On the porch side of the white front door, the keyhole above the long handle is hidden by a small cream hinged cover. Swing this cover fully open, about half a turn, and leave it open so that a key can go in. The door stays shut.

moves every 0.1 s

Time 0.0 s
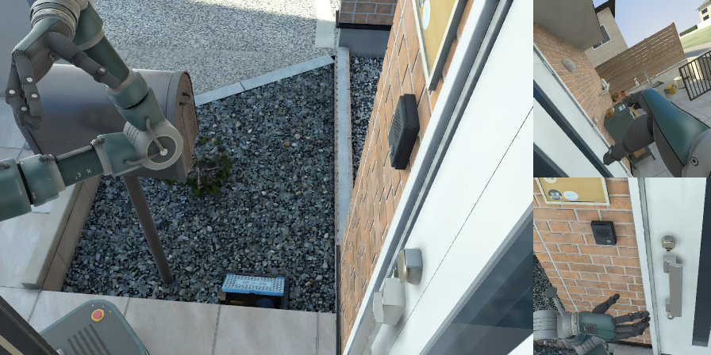C553 R436616371569530434439475425096t515488623i521606624m504606625r487607622l472604602e441687416

R498500500
Rt507504501i500503499m500501500
Rt537527501i501509496m500509499r500504499
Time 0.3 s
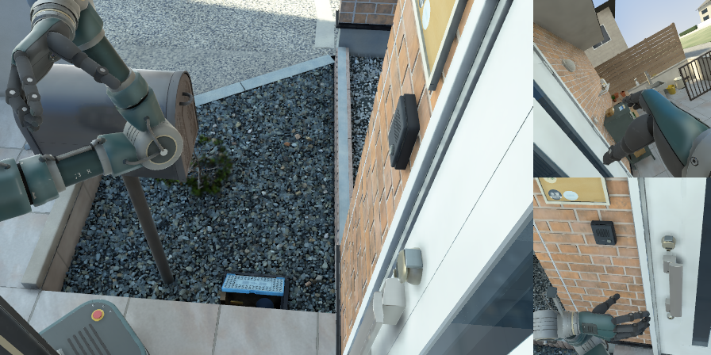C553 R436616371569530434439475425096t517489623i521606624m504606625r487607622l472604602e441687416

Rt557557487i503525486m500522495r499513495l497504497
Rt549581466i505530479m500538483r497528485l494509493
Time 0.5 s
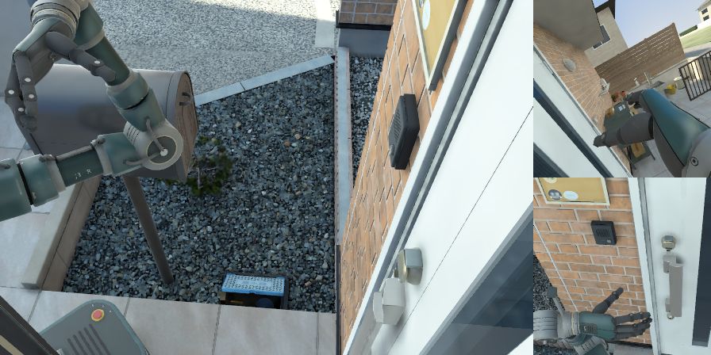C553 R436616371569530434439475425087t554514623i522616620m504617624r487612620l471605602e441687416

Rt509585453i504527478m500534480r496530480l490516486
Rt485559465i503515485m501521484l491516485
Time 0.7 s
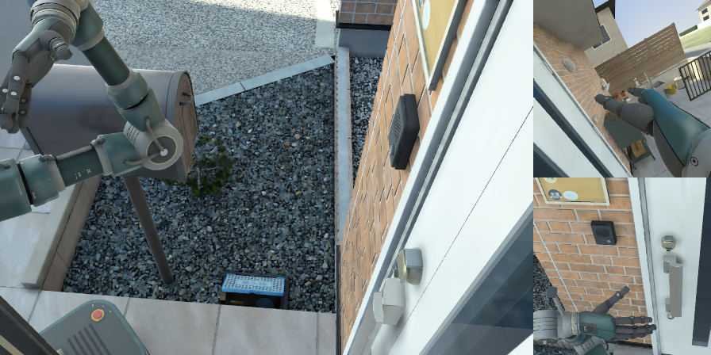C553 R436616371569530434439475425053t579572594i525635606m504645611r485634608l466612597e441687416

Rt480530482i501505495m501508492r498509492l495507493
Rt488510495i501503497m500501499l498502497
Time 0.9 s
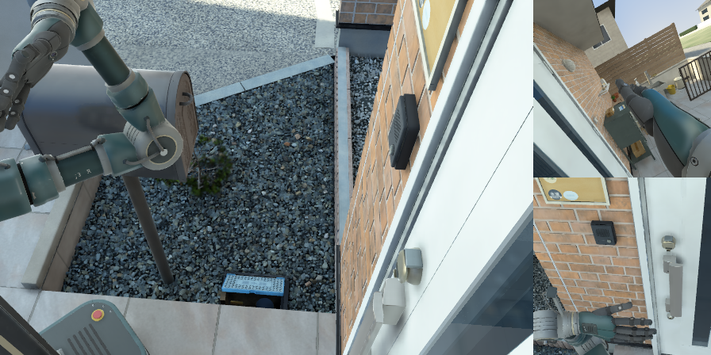C553 R436616371569530434439475425031t563599577i526639602m505652604r483642600l462620590e441687416

Rt496497507i501494506m500470519r500488510l499498501
Rt492489513i502482514m500415516r503439521l502475513
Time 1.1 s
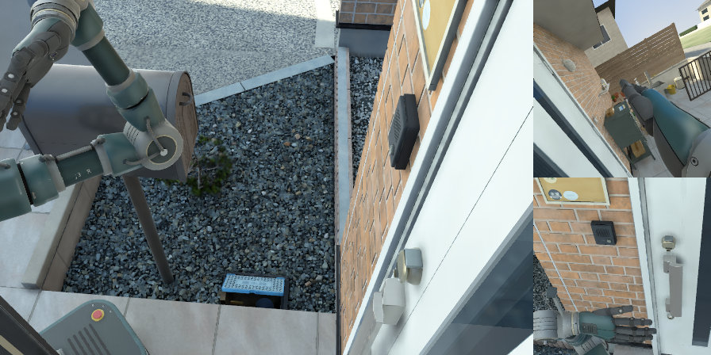C553 R436616371569530434439475425026t559601578i527639603m504644611r483640603l462617592e441687416

Rt484483516i502474518m501395473r506402492l511434504
Rt478483511i502479512m501427443r506416449l516424470
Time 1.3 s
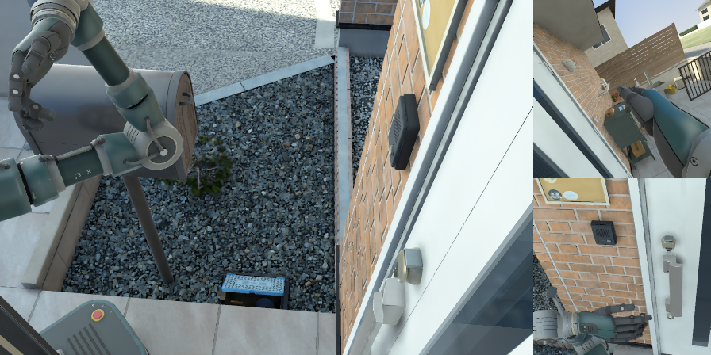C553 R436616371569530434439475425000t550591590i528622616m505565616r487577619l467585606e441687416

Rt482488506i501488506r503461440l511452450
Rt491493502i500495502m500497481
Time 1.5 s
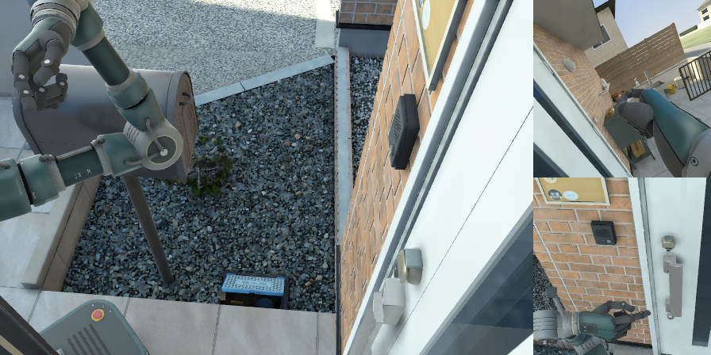C553 R436616371569530434439475425000t536582595i529612621m505539572r490537569l476536570e441687416

R497499500t497498499m500500493
Rt500498500m500501495l501501496
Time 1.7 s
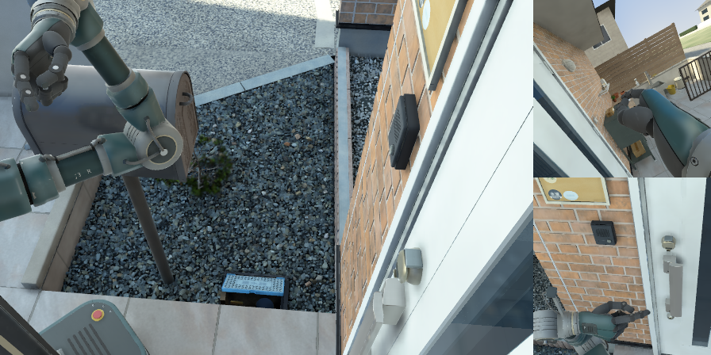C553 R436616371569530434439475425000t533580595i529610622m505539568r490538559l478537557e441687416

R503503500501498499500t500498500
R513510500501496499500
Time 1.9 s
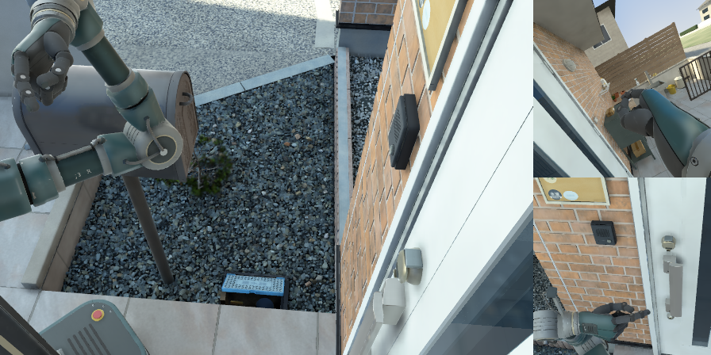C553 R437616371570530435439476424000t533579595i529610622m505540564r490538559l478537555e441687416

R524519499502493498500l500500499
R534525498504490498500
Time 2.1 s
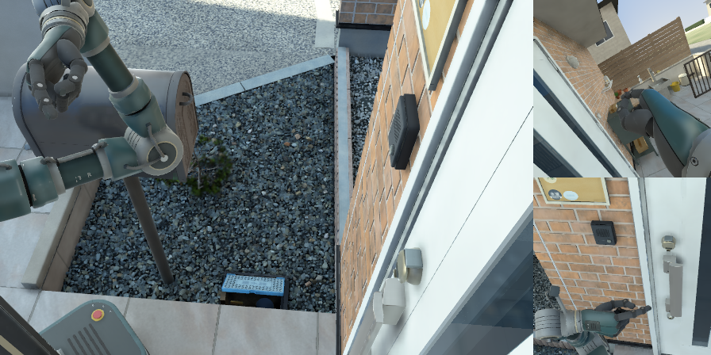C553 R442620372573530438443477421000t533578595i529610622m505540564r490538559l478537555e441692415

R538529497504488498500
R538531497504487497500
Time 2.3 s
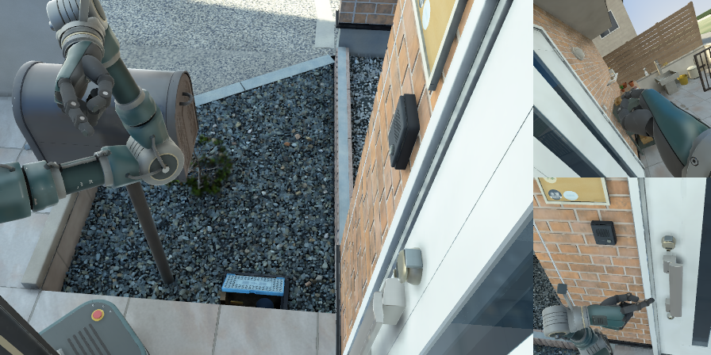C553 R451627371578531446450480416000t533578595i529610622m505540564r490538559l478537554e440698413

R537532497504487497500
R537533497505487498500
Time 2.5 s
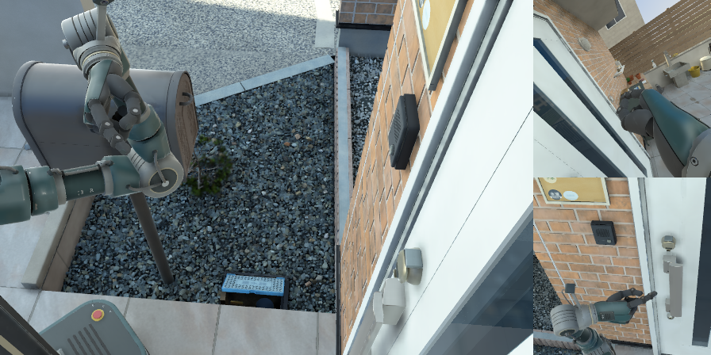C553 R460634371584530455458484411000t533578595i529610622m505540564r490538559l478537554e439705411

R537534496505487498500
R537535496504487497500e490535484
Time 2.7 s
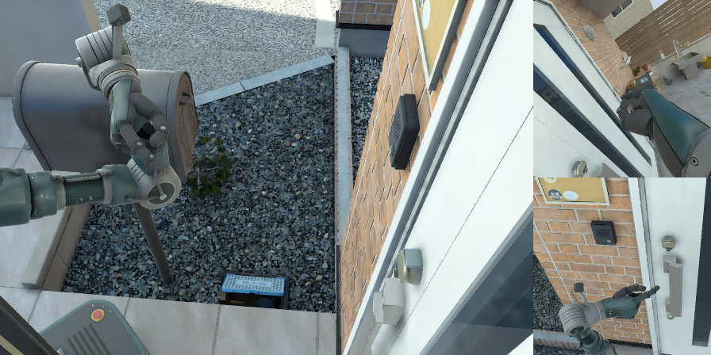C553 R469641370588531464466488407000t533578595i529610622m505540564r490538559l478537554e437712408

R536536496504487497500e488535482
R536536495504487497500
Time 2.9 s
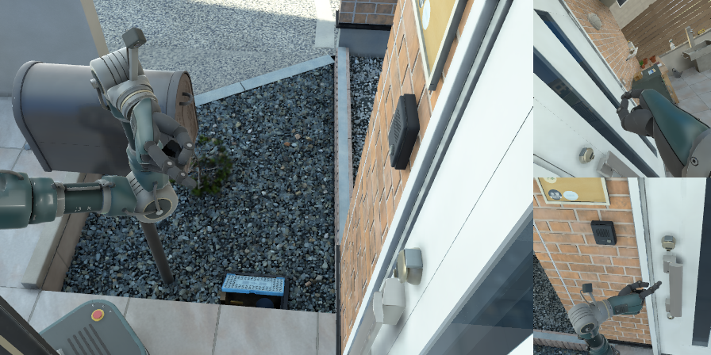C553 R478649370592530473475491404000t533578595i529610622m505540564r490538559l478537554e435720405

R535537495504487497500
R534538495505487497500e483532481
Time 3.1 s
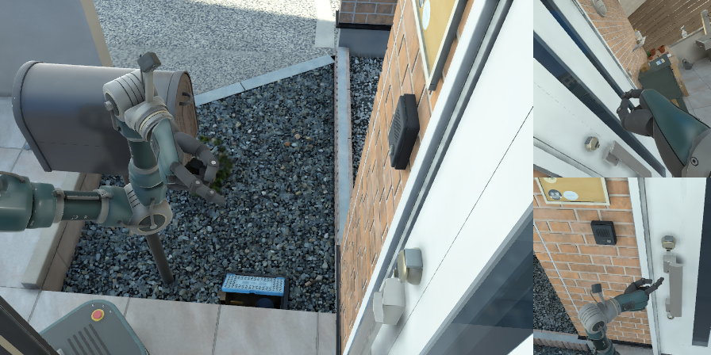C553 R486657369594529483484495401000t533578595i529610622m505540564r490538559l478537554e431727401

R534538495505487498500e484530475
R534538495504487498500e485528468
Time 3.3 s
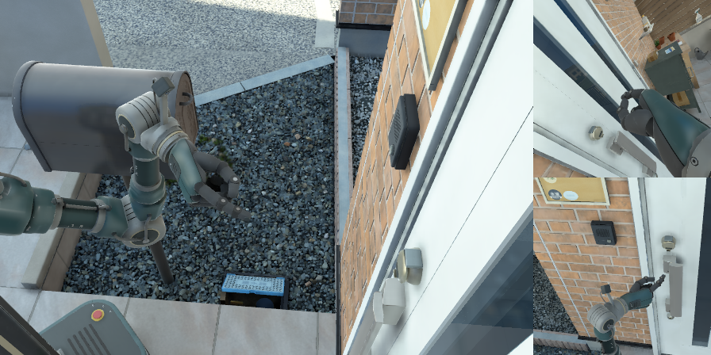C553 R494666369596528493493499400000t533578595i529610622m505540564r490538559l478537554e428733396

R534538495504486497500e483526470
R534539495505486497500e481524477
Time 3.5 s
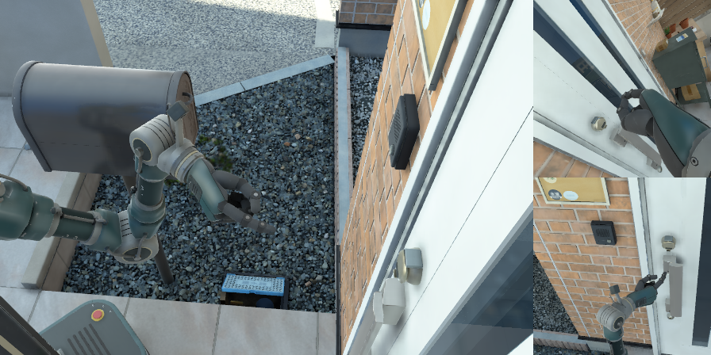C553 R501674368596526504503502400000t533578595i529610622m505540564r490538559l478537554e424739389

R535538495505486497500e481520480
R535538496504486497500e483517480
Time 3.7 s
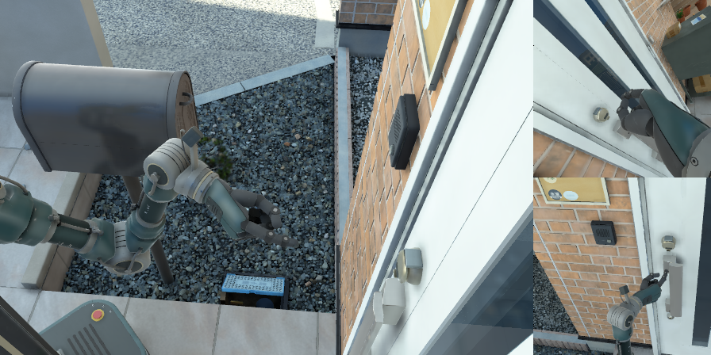C553 R509683367596524515514506401000t533578595i529610622m505540564r490538559l478537554e420744385

R536538496504486497500e486513479
R537538496505486497500e489510478
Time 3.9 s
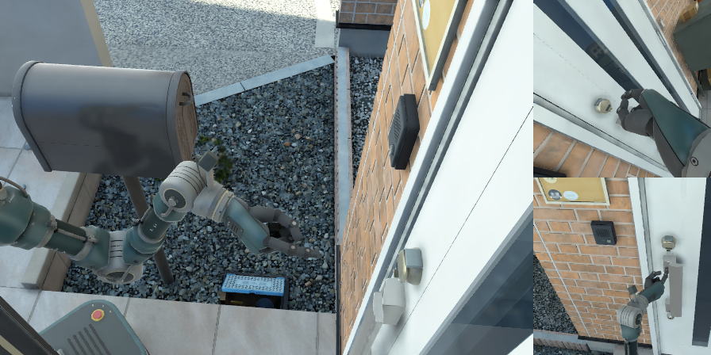C553 R517691367594521525524508403000t533578595i529610622m505540564r490538559l478537554e417747381

R537536496505486497500e493506477
R536534496504487497500e498503476
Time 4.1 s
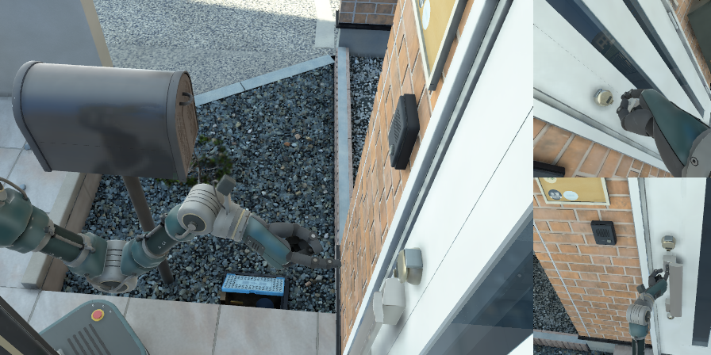C553 R526699367592518536534512407000t533578595i529610622m505540564r490538559l478537554e415748376

R531529497503489497500
R524521498503492498500
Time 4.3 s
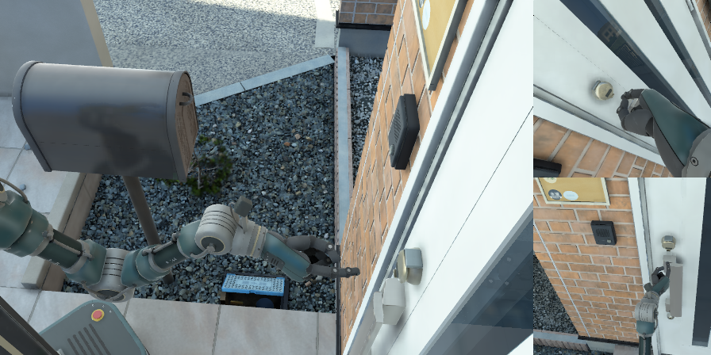C553 R533705366589515544542513410000t533578595i529610622m505540564r490538559l478537554e415748371

R514511499502495499500
R504503501
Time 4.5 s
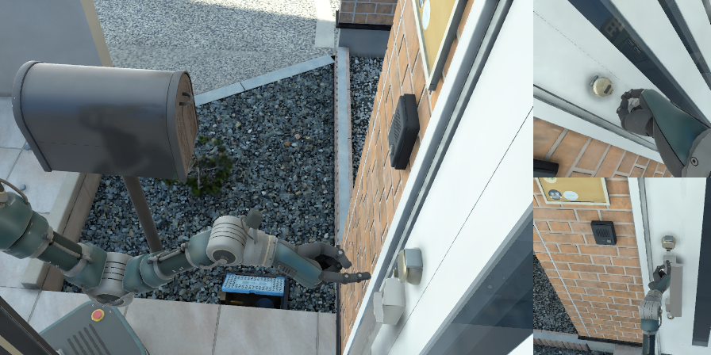C553 R537708366587514548546515412000t533578595i529610622m505540564r490538559l478537554e416748369

hold
hold
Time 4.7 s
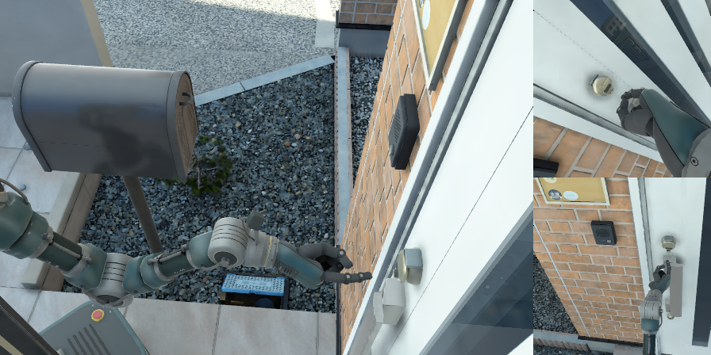C553 R537709366587514548546515412000t533578595i529610622m505540564r490538559l478537554e416748369

hold
R499499500
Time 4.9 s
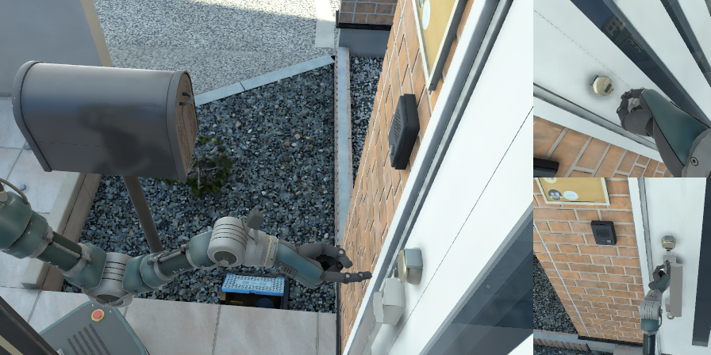C553 R537709366587514548546515412000t533578595i529610622m505540564r490538559l478537554e416748369

hold
R498498500
hold
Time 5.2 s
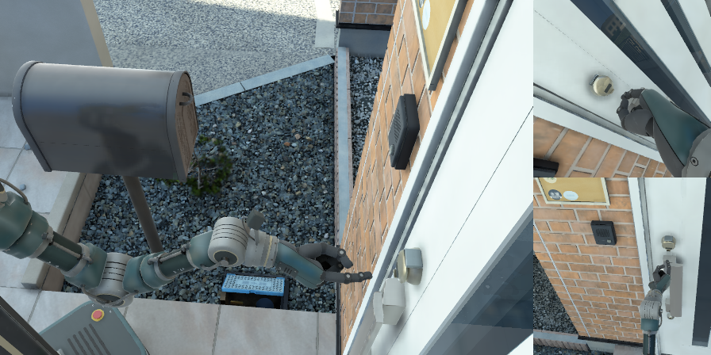C553 R537709366587514548546515412000t533578595i529610622m505540564r490538559l478537554e416748369

hold
R499499500
R505499499
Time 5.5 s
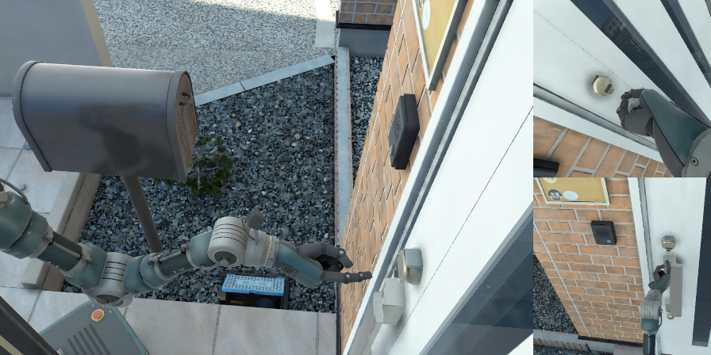C553 R537708366587514548546514412000t533578595i529610622m505540564r490538559l478537554e416748369

R512500498
R519500498
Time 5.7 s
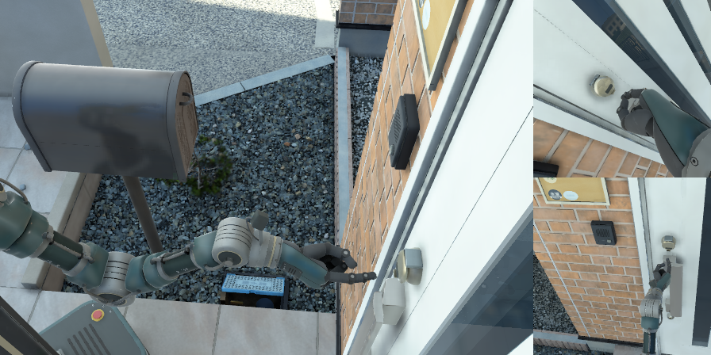C553 R540709366587514548546514412000t533578595i529610622m505540564r490538559l478537554e418746369

R522500498
R521499498
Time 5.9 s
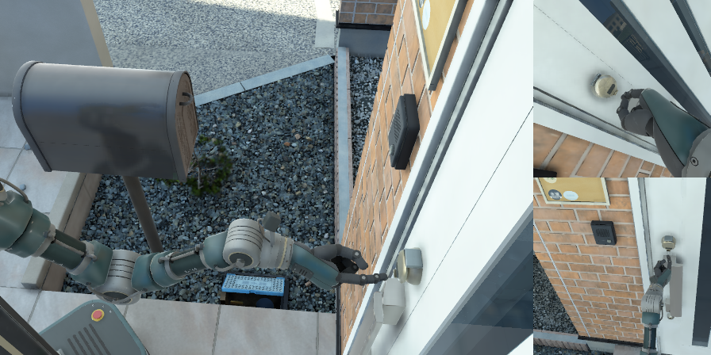C553 R545709365587514548546515412000t533578595i529610622m505540564r490538559l478537554e421744369

R517497498
R511494499
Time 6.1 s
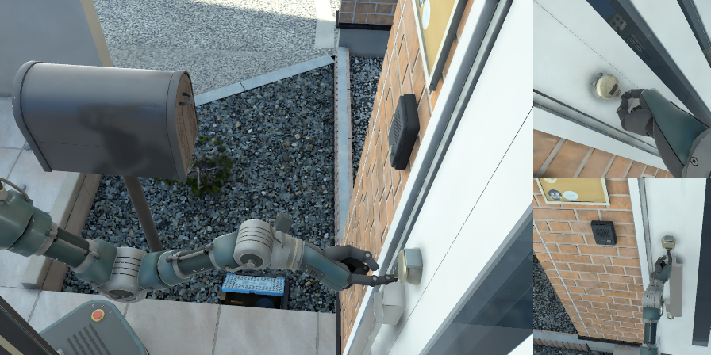C553 R549709365587514548546515412000t533578595i529610622m505540564r490538559l478537554e424742370

R506492500
R501491500
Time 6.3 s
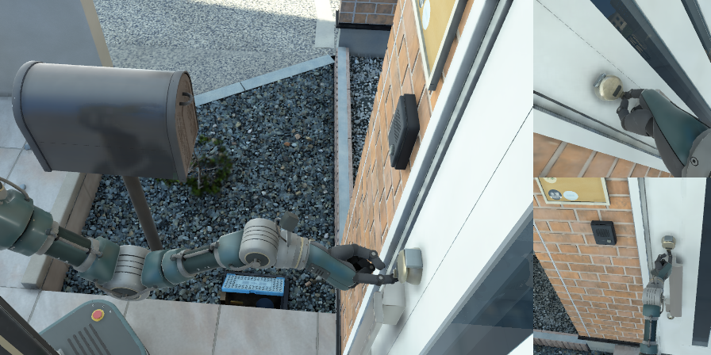C553 R551707365587514548546515412000t533578595i529610622m505540564r490538559l478537554e426740370

R496492500
R491493501e499501494
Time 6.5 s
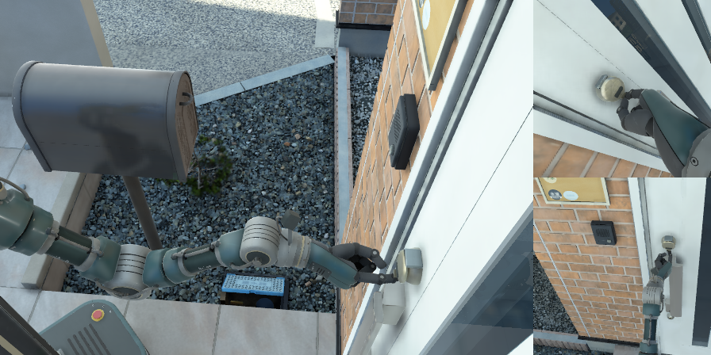C553 R551706365587514548546515412000t533578595i526610622m505540564r490538559l478537554e427740370

R488494501e496503494
R485493501
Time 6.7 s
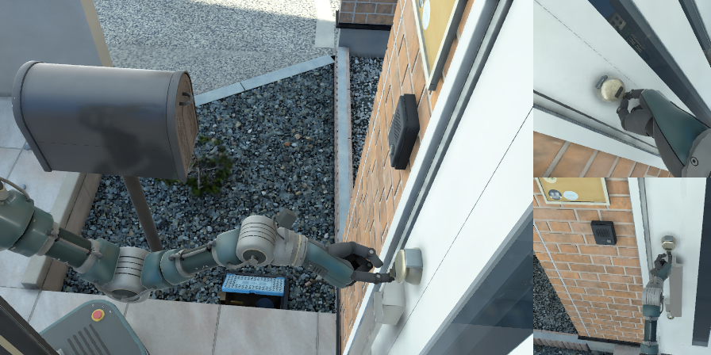C553 R549706365587514548546515412000t533578595i526610622m505540564r490538559l478537554e425741369

R483493501i504500500
R483491501i504500499
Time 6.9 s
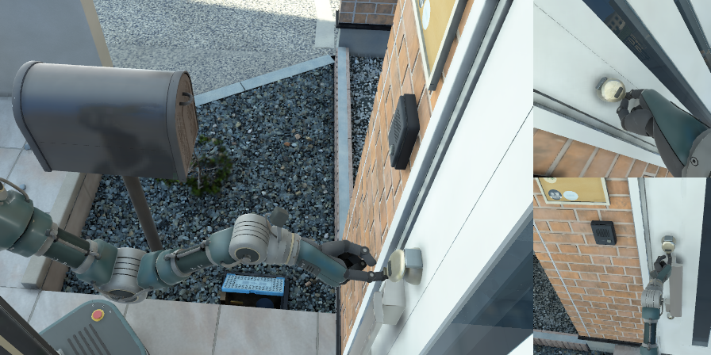C553 R546704365587514548546515412000t533578595i526610622m505540564r490538559l478537554e424742369

R484489501i505500499
R485485501i505501499
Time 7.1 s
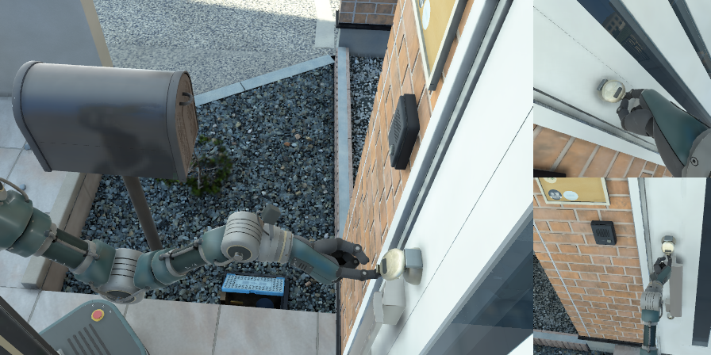C553 R542702365587514548546515412000t533578595i527608621m505540564r490538559l478537554e423743369

R485483501i505500500
R487479501i505501499
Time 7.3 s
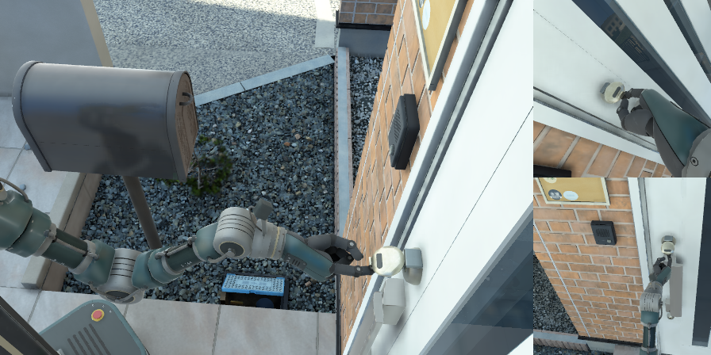C553 R539699365587513547546515412000t533578595i531609621m505540564r490538559l478537554e422743369

R489478501499499500500i499501500
R493475501i498501500
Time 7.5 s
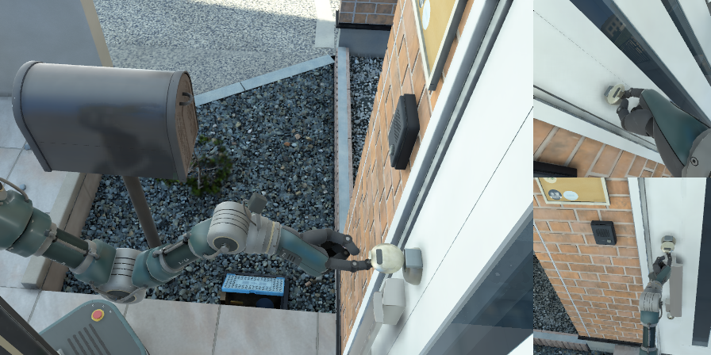C553 R537694366587514548546514412000t533578595i531610621m505540564r490538559l478537554e424742369

R496473501e513488496
R501473500e516485495
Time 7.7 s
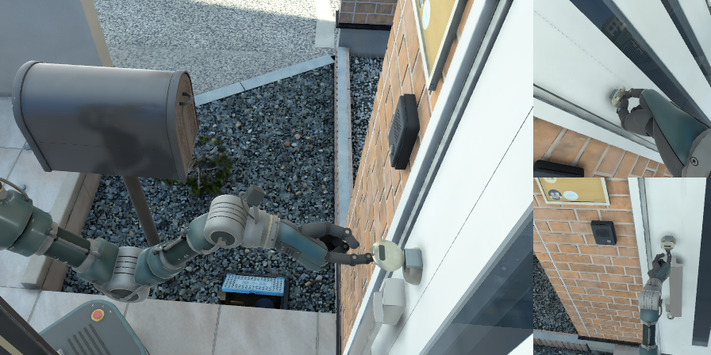C553 R537689366587514548546514413000t533578595i529610621m505540564r490538559l478537554e426740369

R506474499i499500500
R510478499
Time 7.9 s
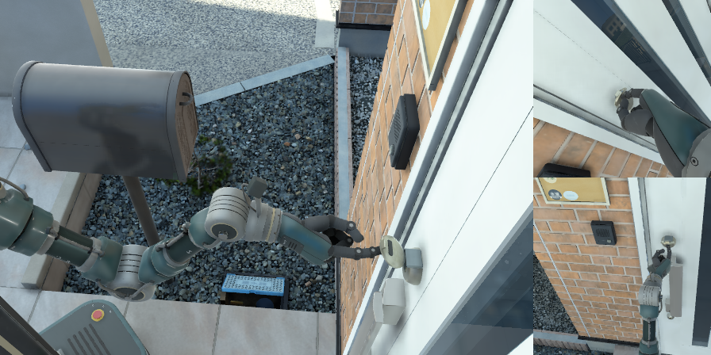C553 R539683366587514548546514413000t533578595i529610621m505540564r490538559l478537554e430736368

R513482499
R514487499
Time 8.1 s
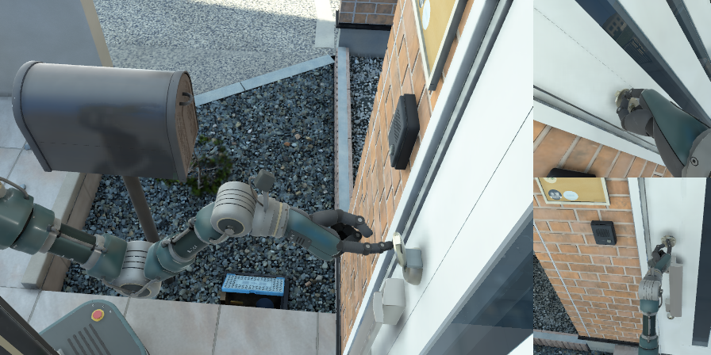C553 R542679365587514548546514413000t533578595i528610621m505540564r490538559l478537554e433732368

R513491500
R511495499
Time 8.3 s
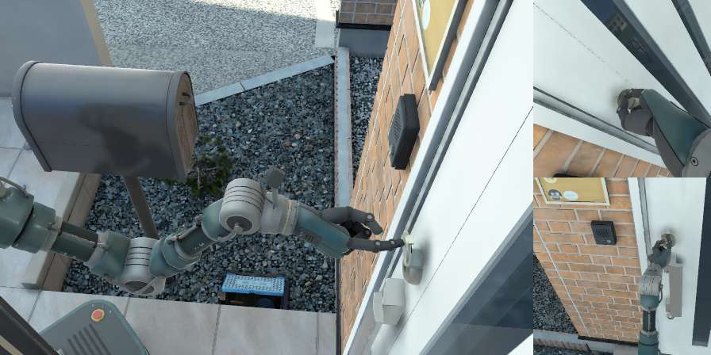C553 R545678365586514548546514413000t533578595i528610621m505540564r490538559l478537554e436730369

R509497499
R506499500
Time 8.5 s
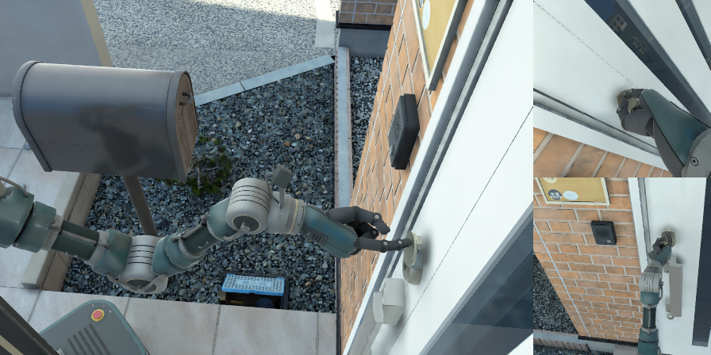C553 R548677365586514548546514413000t533578595i528610621m505540564r490538559l478537554e437728369

R503498500
hold
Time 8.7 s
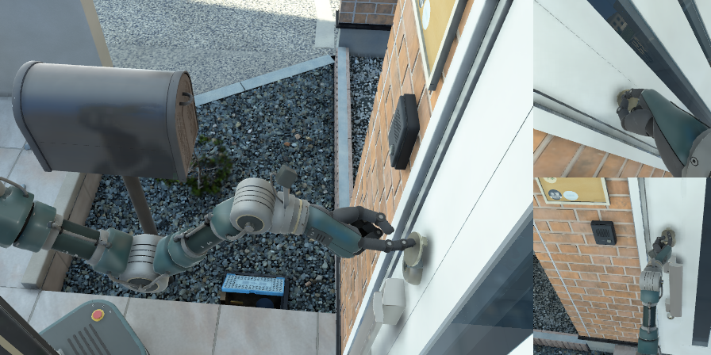C553 R549677365587514548546514413000t533578595i528610621m505540564r490538559l478537554e438727369

hold
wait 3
R497500501
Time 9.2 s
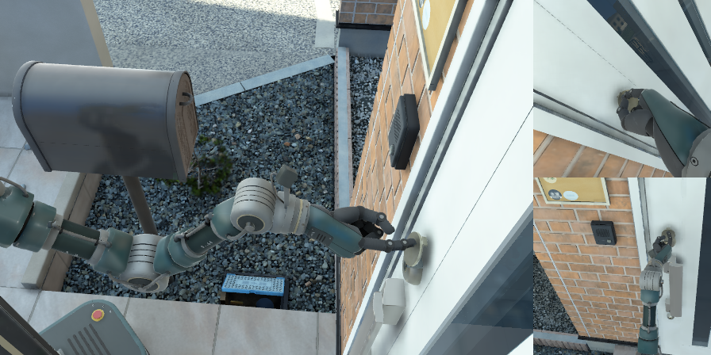C553 R549677365587514548546514413000t533578595i528610621m505540564r490538559l478537554e438727369

hold
R497499500
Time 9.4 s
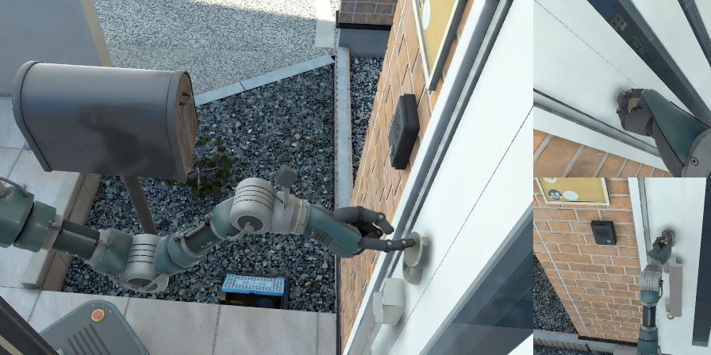C553 R549677365587514548546514413000t533578595i528610621m505540564r490538559l478537554e437728369

hold
hold
R488499501
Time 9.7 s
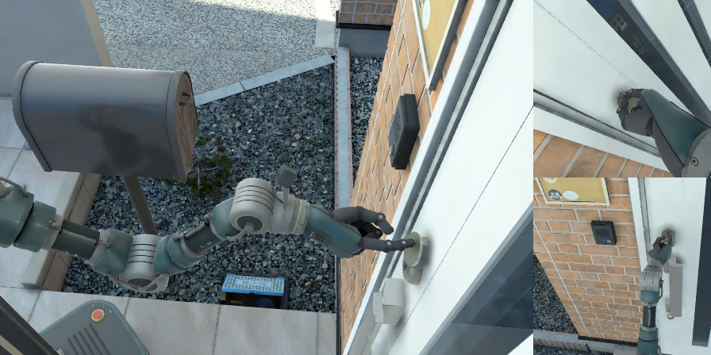C553 R549677365587514548546514413000t533578595i528610621m505540564r490538559l478537554e437728369

R476499502
R465501502e486517496
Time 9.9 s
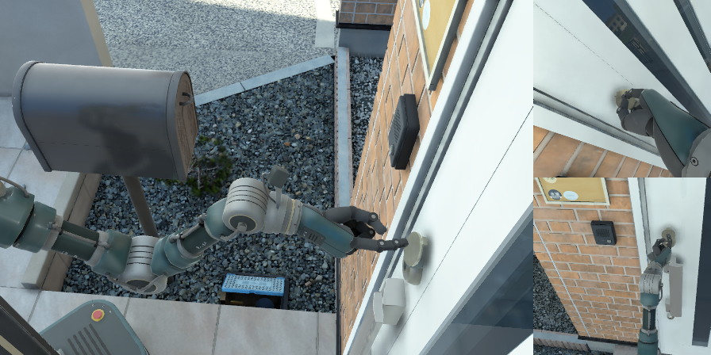C553 R544677365587514548546514413000t533578595i528610621m505540564r490538559l478537554e435730369

R458503502e482520495
R455505502e479522497
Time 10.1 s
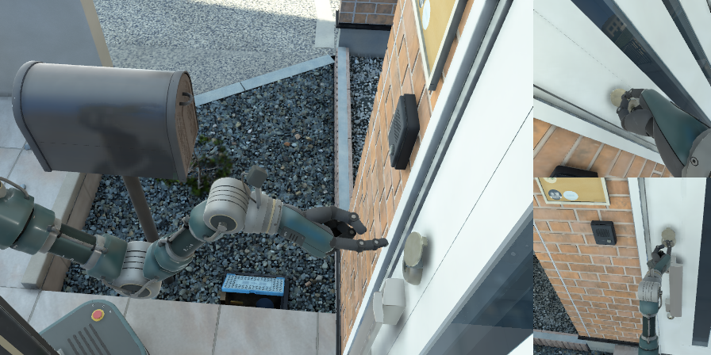C553 R536678366587514548546514412000t533578595i528610621m505540564r490538559l478537554e431735368

R455507503
R456509502
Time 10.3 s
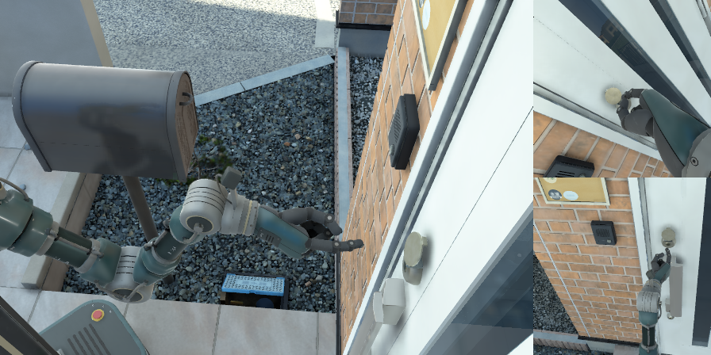C553 R526680366587514548546514412000t533578595i528610621m505540564r490538559l478537554e427739368

R459510502
R467509501
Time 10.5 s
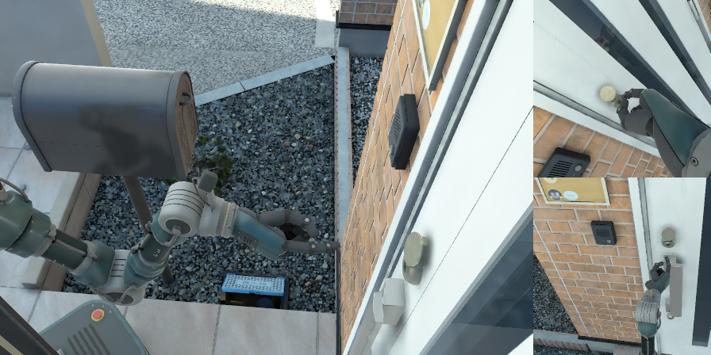C553 R517682366587514548546514412000t533578595i528610621m505540564r490538559l478537554e421744368

R476507501
R487504501
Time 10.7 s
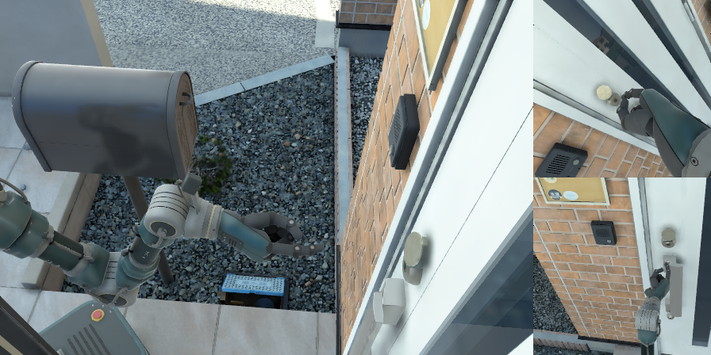C553 R512683366587514548546514412000t533578595i528610621m505540564r490538559l478537554e418746369

hold
hold
